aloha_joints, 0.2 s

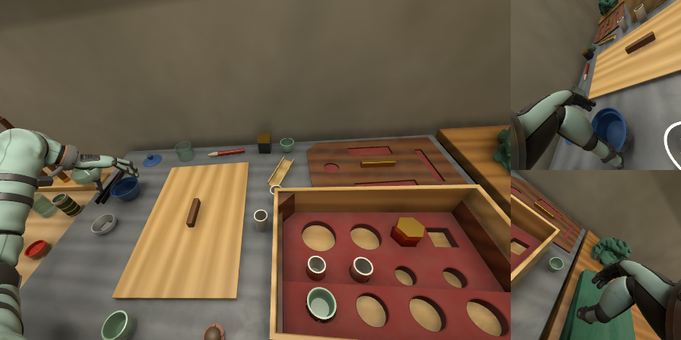R joints 43 102 -13 119 103 -77 64, 520 -361 173, 0 -1 -100, 100 0 0, 46, tips 13 10 104, 18 69 105, 3 69 105. L joints 11 68 41 71 125 -112 -19, 429 626 69, 0 -1 -100, -86 51 -1, 81, tips 13 10 103, 18 -89 104, 3 -90 105. Torso joints 120. Base. Head 25 28. Camera 233 40 466, 62 38 -69, 41 -90 -13
[0.198, 1.190, 0.715, 1.245, 2.182, -1.957, -0.325, 1.00, 0.013, 0.010, 0.103, 0.018, -0.089, 0.104, 0.003, -0.090, 0.105, 0.749, 1.788, -0.234, 2.077, 1.798, -1.337, 1.116, 0.57, 0.013, 0.010, 0.104, 0.018, 0.069, 0.105, 0.003, 0.069, 0.105, 0.120, 0.000, 0.000, 0.000, 0.445, 0.486]

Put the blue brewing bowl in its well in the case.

[0.215, 1.159, 0.698, 1.226, 2.142, -1.935, -0.366, 1.00, 0.013, 0.010, 0.103, 0.018, -0.089, 0.104, 0.003, -0.090, 0.105, 0.748, 1.789, -0.233, 2.077, 1.799, -1.336, 1.116, 0.57, 0.013, 0.010, 0.104, 0.018, 0.069, 0.105, 0.003, 0.069, 0.105, 0.120, 0.000, 0.000, 0.000, 0.444, 0.486]
